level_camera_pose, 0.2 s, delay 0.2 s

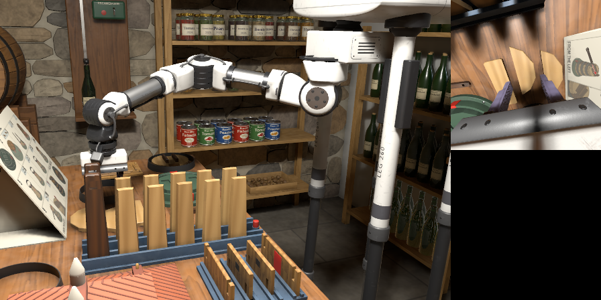R -303 427 986, 0 100 0, -94 0 -34, 58. Base. Camera 502, 0 29 96, 100 -2 0
R424607496500600500406500466058 B500500500

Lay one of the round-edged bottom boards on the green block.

R425620496501600500405501469058
